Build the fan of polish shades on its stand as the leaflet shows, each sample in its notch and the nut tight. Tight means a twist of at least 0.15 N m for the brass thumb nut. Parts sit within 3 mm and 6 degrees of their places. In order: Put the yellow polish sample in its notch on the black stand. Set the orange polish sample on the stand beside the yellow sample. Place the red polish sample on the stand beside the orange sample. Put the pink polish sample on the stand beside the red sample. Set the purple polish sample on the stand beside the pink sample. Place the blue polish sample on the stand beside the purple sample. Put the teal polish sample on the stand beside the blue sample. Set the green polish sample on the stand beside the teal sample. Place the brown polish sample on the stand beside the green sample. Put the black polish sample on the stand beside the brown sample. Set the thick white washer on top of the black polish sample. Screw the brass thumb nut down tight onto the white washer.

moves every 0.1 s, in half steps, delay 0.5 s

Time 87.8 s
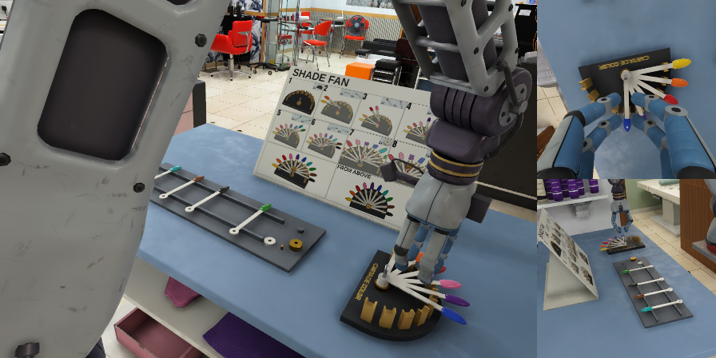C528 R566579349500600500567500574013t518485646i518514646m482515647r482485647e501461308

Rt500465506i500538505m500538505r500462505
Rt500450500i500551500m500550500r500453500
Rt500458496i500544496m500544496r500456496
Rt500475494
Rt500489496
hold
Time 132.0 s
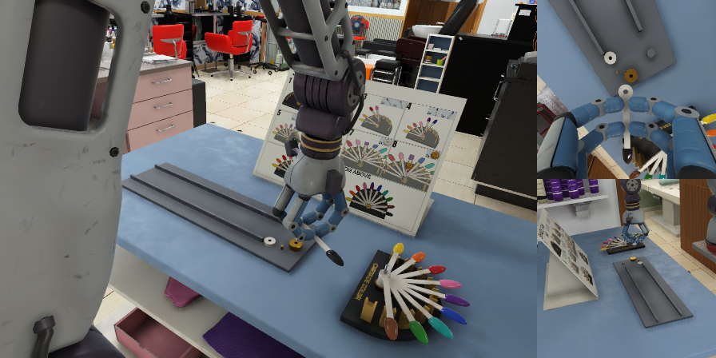C528 R531584367500600500595500532003t518490630i518510630m482510630r482490630e486458312

R544510466499550498500
R529516479499532498500
R514518488499516498500
R505514496
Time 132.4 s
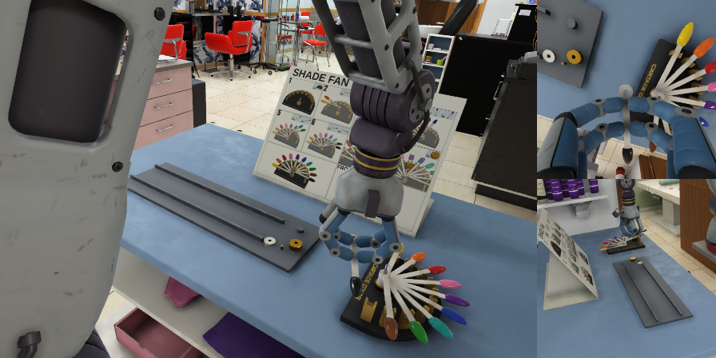C528 R547584354500600501596501471003t518490630i518510630m482510630r482490630e492458309

R500506500500502500500
hold
hold
R500500500
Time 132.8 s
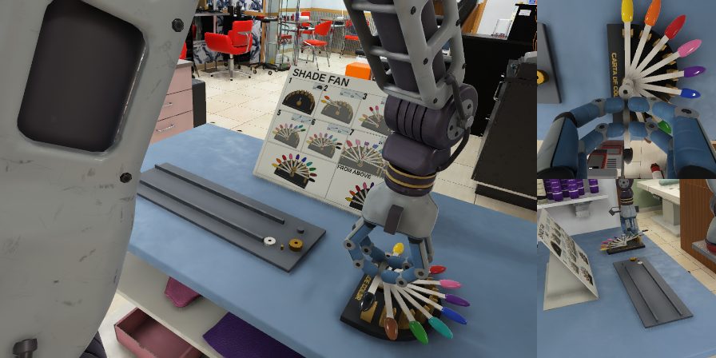C528 R554587349500600500585500447003t518490630i518510630m482510630r482490630e496460309

R500504500500498500500
R500508500
R500508500
R500506500
R500506500
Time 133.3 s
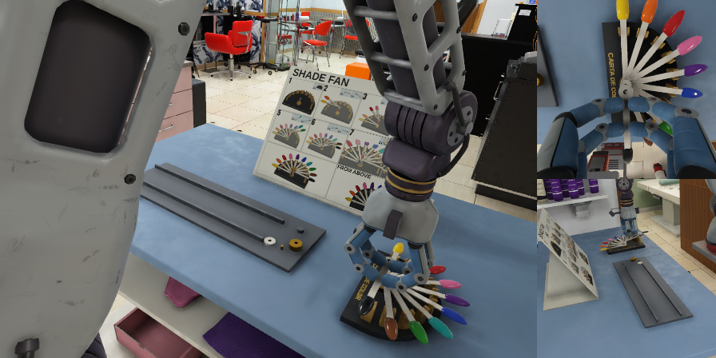C528 R554587349500600500584500446003t518490630i518510630m482510630r482490630e497460309

hold
R500504500
R500506500
R500508500
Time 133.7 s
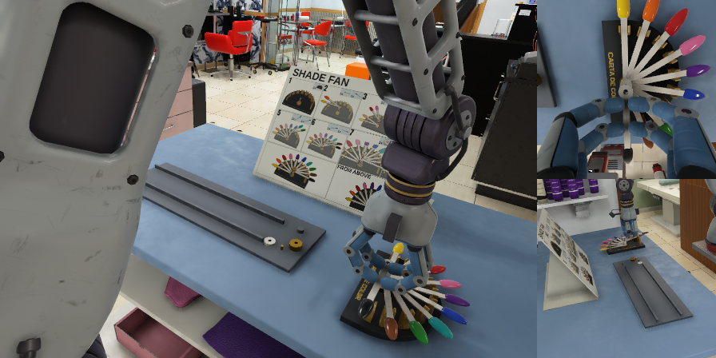C528 R554589349500600500585500447003t518490630i518510630m482510630r482490630e498460309

R500510500
R500510500
R500510500
R500510500
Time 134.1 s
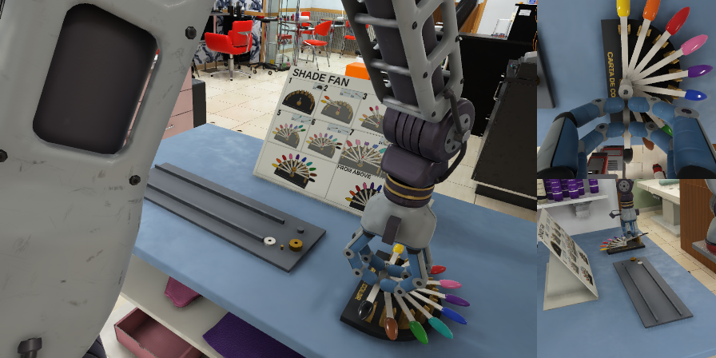C528 R554590349500600500585500447003t518490630i518510630m482510630r482490630e498461310

R500510500
R500506500
R500504500
hold
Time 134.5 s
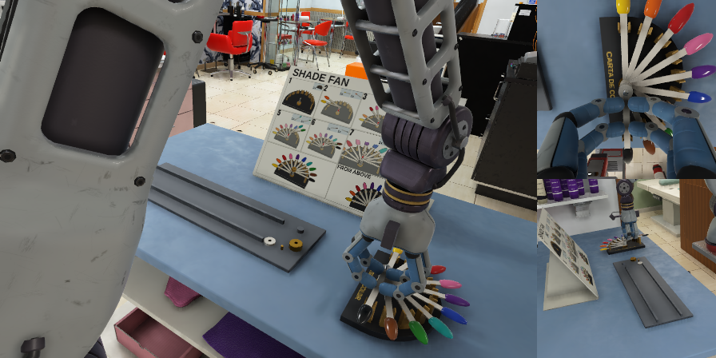C528 R554592349500600500585500447003t518490630i518510630m482510630r482490630e499461311

hold
Rt500510493i500484489m500484490r500516490
Rt500503498i500494497m500494497r500506497
Rt500499500i500500501m500500501r500500501
